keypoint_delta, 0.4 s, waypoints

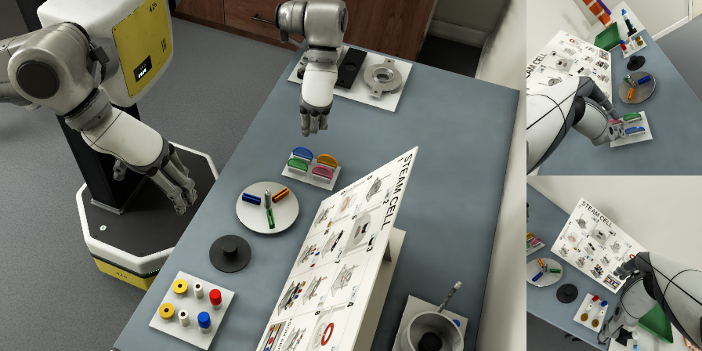R -161 626 468, 0 100 0, 92 0 -40, 104, tips 9 -10 133, 25 112 135, 7 113 135, -11 113 131. L 107 810 762, 0 100 0, 11 0 99, 5, tips 16 -34 134, 17 -63 135, 7 -47 79, -10 -43 71. Camera 933, 1 79 61, 100 -1 0

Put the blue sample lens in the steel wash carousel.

R500500500500500500500500500 L499537499502500495493500506t500498501i500497501m500500501r499500501
